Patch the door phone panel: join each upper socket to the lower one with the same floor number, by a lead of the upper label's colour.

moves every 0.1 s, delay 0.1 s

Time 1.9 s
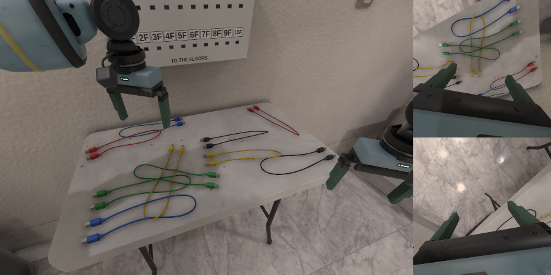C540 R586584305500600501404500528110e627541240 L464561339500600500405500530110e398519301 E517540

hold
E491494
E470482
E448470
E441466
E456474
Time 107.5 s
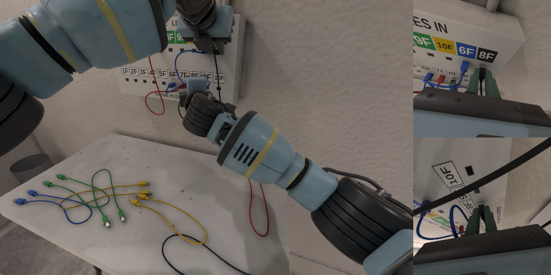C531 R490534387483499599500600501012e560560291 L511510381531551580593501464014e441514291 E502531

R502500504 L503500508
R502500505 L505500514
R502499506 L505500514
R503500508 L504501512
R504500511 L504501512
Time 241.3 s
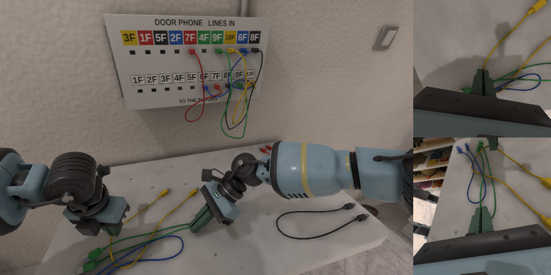C531 R492611317433567469458500591003e583542290 L444609313501599513600500491003e375546269 E502531

hold
hold
hold
hold
hold
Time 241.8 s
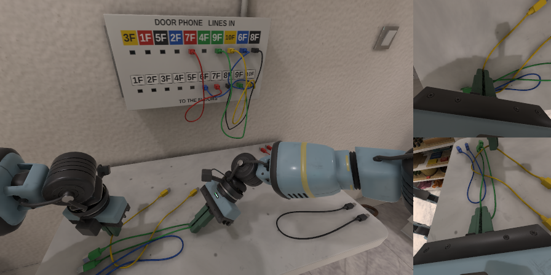C531 R492611317433567469458500591003e583542290 L444609313501599513600500491003e375546269 E502531

hold
R505499502500501501500
R509499504
R513500506500501501500
R515500507499501501500
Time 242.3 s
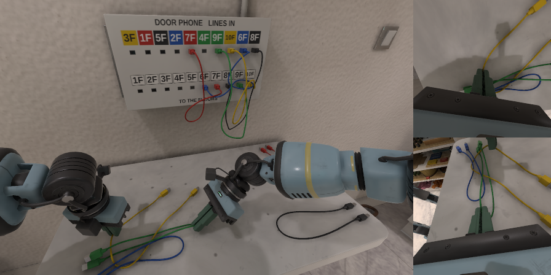C531 R494610318432567469459500591003e585542289 L444609313501599513600500491003e375546269 E502531

R516500507499501502500
R516500507499502502500
R517500507
R517499507500501501500
R516500507500501501500
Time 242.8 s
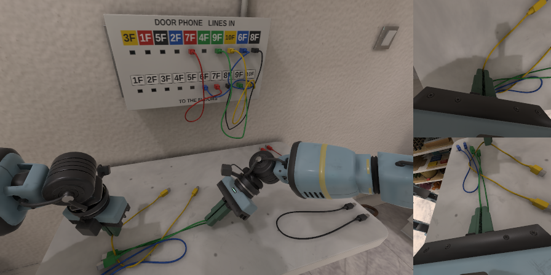C531 R502610322430564470461500592003e591545288 L444609313501599513600500491003e375546269 E502531

R516500507499502501500e508500497
R516500507499502502500e508500497
R516500506
R514500506500501501500
R510499505
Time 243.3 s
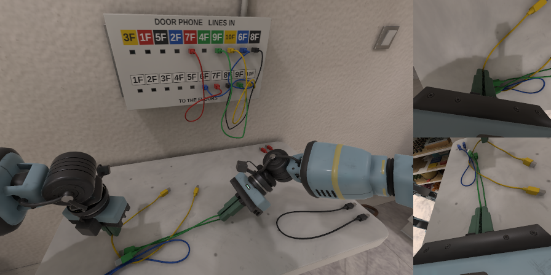C531 R512610326427562472464500593003e596545286 L444609313501599513600500491003e375546269 E502531

R505500502
hold
hold
hold
L496502500502500500500
R500500500 L491504499505500500500
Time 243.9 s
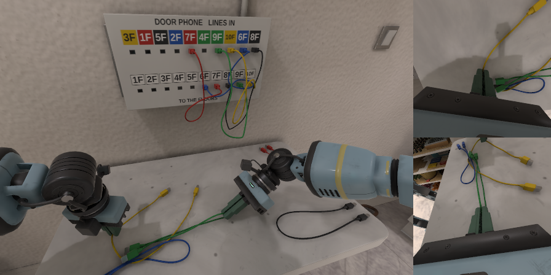C531 R514610326427562472464500593003e597546285 L444609313501599513600500491003e375546269 E502531

L489508499509500499500
L490511500510500499500
L494510501509500499500
L497508501506500499500
L499507500504500500500
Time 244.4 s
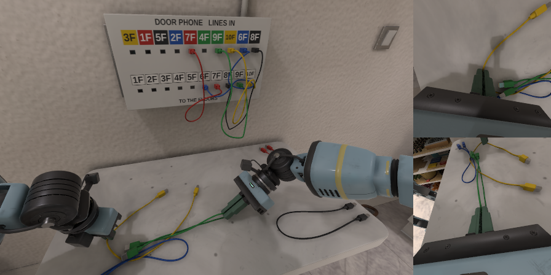C531 R514610326427562472464500593003e597546285 L439613313502596527600500491003e370548263 E502531

L500505500
L500502500501500500500
hold
hold
L499500500500500500512
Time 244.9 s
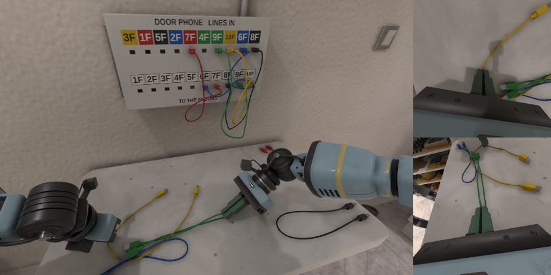C531 R514610326427562472464500593003e597546285 L439615313503595531600500491003e369550261 E502531

hold
L500500500
hold
L500498500
L501493501
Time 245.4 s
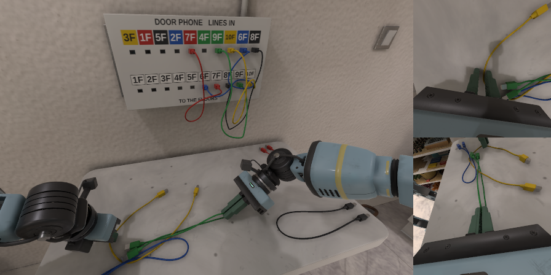C531 R514610326427562472464500593003e597546285 L439615313503595531600500491015e369550261 E502531

L502486501e500491501
L507480502501501500500
L514476506502502500500
L526475511504504500500
L537479515505506499500
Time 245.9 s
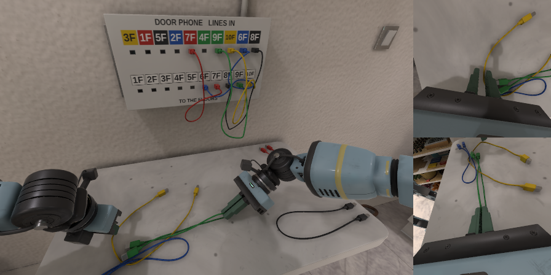C531 R514610327427562472464500593003e597546285 L442607315503595532599500489015e371546263 E502531

L544485518506507499500e527493530
L546492520506507499500e532495531
L546498519506507499500e531500528
L545502519506507498500e531503525
L545507519506507498500e532506523
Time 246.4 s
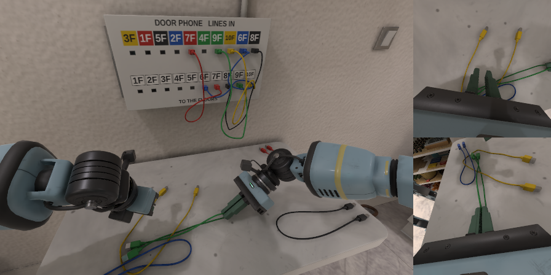C531 R514610327427562472464499593003e597546285 L465600324509591541597500477015e386544279 E502531

L543509518506506498500e531508520
L535510515505505498500
L525510510503504499500
L515509506502503499500
L508508503
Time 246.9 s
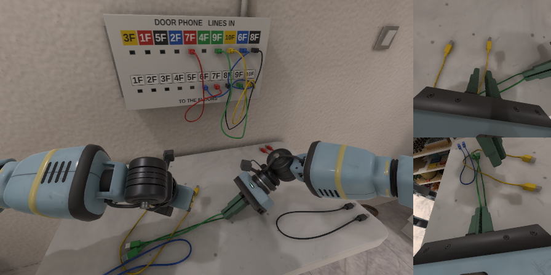C531 R514610327427562472464500593003e597546285 L485605333516586547594500467015e401548289 E502531

hold
L500501501501500500500
hold
hold
L503507508500498500500
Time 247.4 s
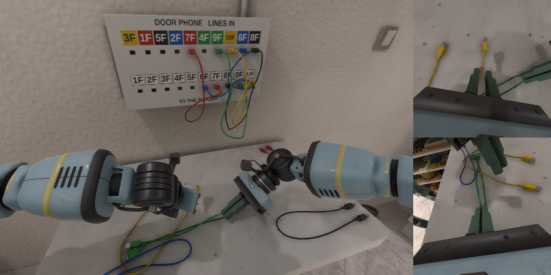C531 R514610327427562472464500593003e597546285 L488607334518586549594500466015e403549289 E502531

L506514515499496500500
L506518514499496500500
L504518508500497500500
L502514503
L500508501
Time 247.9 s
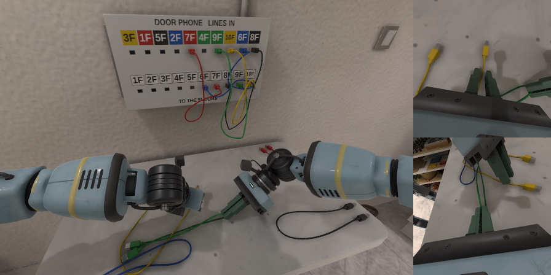C531 R514610327427562472464500593003e597546285 L490614339515586549596500471015e408554291 E502531

L500503501e502498501
hold
hold
L499502500500500500485
hold
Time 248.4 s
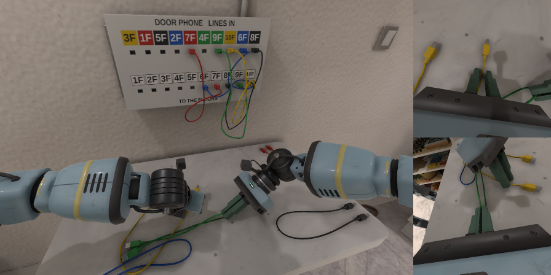C531 R514610327427562472464500593003e597546285 L490616339515586549596500471015e409554292 E502531

L501501500
hold
hold
hold
hold
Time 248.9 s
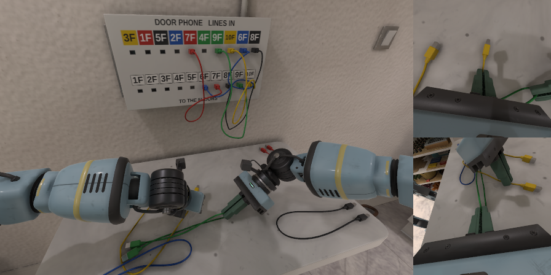C531 R514610327427562472464500593003e597546285 L490616339514586549596501471003e409554292 E502531

L500490499500501499500
L499479498501502499500
L494468495503504497500
L491464490505506494500
L488467488506508492500e468488484
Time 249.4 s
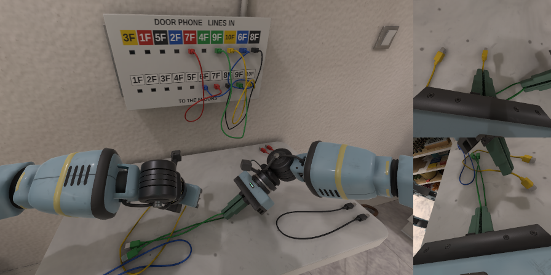C531 R514610326427562472464500593003e597546285 L489608338518584550595499468003e405550290 E502531

L487473486506509492500
L486479485505509491500
L484483485504509490500
L482487485504509489500
L482491484503509489500
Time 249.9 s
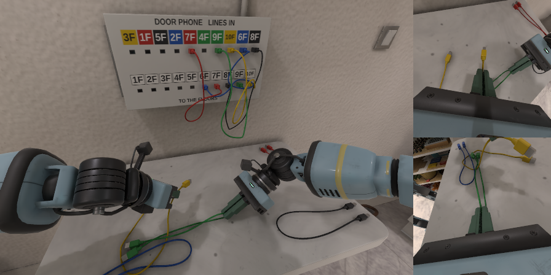C531 R514610326427562472464500593003e597546285 L480592329542573554586486451003e385547278 E502531

L481493484501510489500
L481494483501510489500
L481495483500509489500
L481496484499509490500e477495466
L483497487499508491500
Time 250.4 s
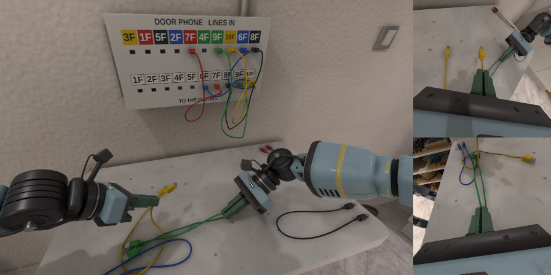C531 R514610326427562472464500593003e597546285 L470589320565561545572470437003e368549259 E502531

L486497491500506493500
L491499494500504495500
L495500496500503497500
L498500498
hold
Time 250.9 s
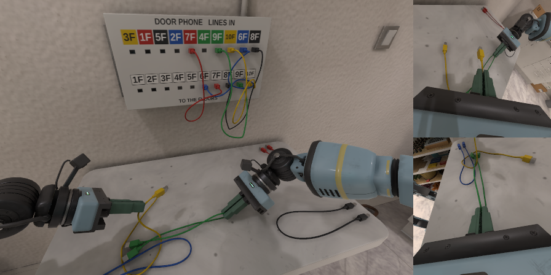C531 R514610326427562472464500593003e597546285 L464588316575554539562463431003e362549248 E502531

hold
R498492499499501501500
R496482499499502503500
R494474498499502504500
R492470497498502504500
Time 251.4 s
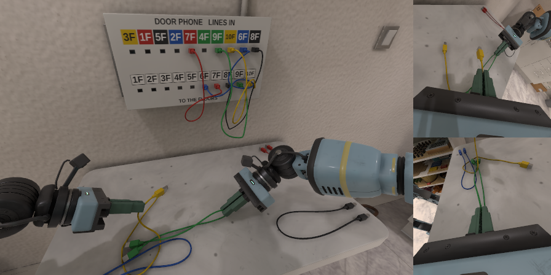C531 R513606326425560473466500594003e598544285 L464588316575554539562463431003e362549248 E502531

R490468497498502504500
R490468496498502504500e504487497
R489467496498502505500e503486497
R489468496499502505500e503487497
R488469496499502504500e503489497
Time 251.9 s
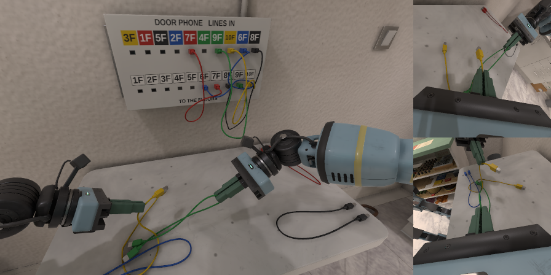C531 R507587324419552474470500595003e601538283 L464588316575554539562463431003e362549249 E502531

R487469496499502504500e502489497
R486470495498502505500e501490498
R486469495499502505500e499487498
R484472494498502504500e498490499
R482472494499502504500
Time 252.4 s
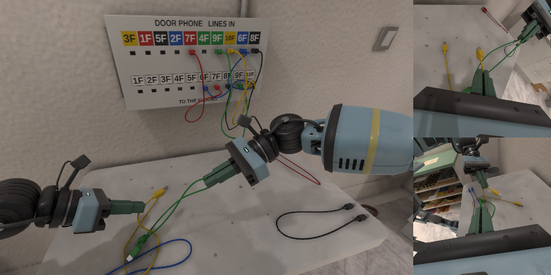C531 R500571321414545476473500596003e601532282 L464589316575554539562463431003e362549249 E502531

R482472494499502504500
R482472494499503504500
R483471494499503504500
R484471494499502505500
R485470496499503505500e497489498
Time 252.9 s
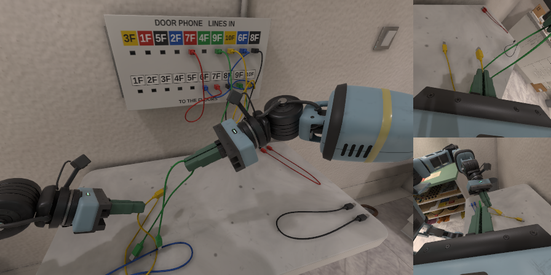C531 R491557318410539479478500597003e600527281 L464588316575554539562463431003e362549249 E502531

R487470497499503504500e496485497
R494469499499504503500
R502468502500504503500
R511470506500504503500
R516473508500504502500
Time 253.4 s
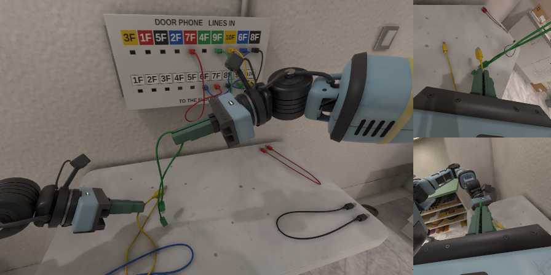C531 R486540317407533485484500599003e599520279 L464588316575554539562463431003e362549249 E502531

R519475509500504501500
R521477509500503501500
R519482508500502500500
R515486507500502500500
R510491505
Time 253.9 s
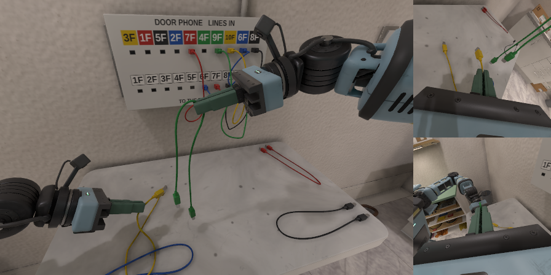C531 R497526322405531491490500600003e605516275 L464588316575554539562463431003e362549248 E502531

R506495503500501500500e502495496
R503498501
R501499500
hold
hold
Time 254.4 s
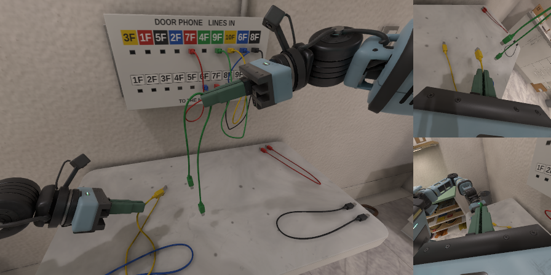C531 R499524323405531492492500600003e606514273 L464588316575554539562463431003e362549248 E502531

hold
hold
hold
hold
hold
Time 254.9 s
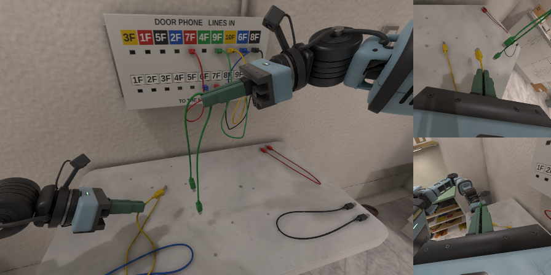C531 R499524323405531492492500600003e606514273 L464588316575554539562463431003e362549248 E502531

hold
hold
hold
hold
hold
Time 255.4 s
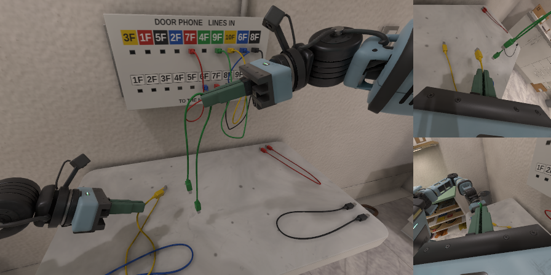C531 R499524323405531492492500600003e606514273 L464588316575554539562463431003e362549248 E502531

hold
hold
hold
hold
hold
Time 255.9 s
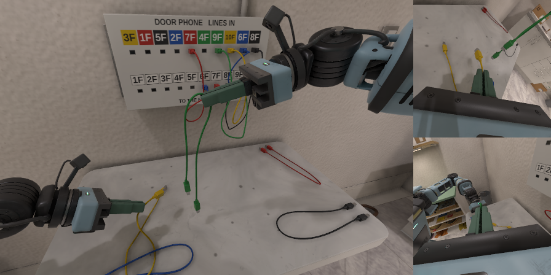C531 R499524323405531492492500600003e606514273 L464588316575554539562463431003e362549248 E502531

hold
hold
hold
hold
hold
R504500503500501500500 L502502502500498503500
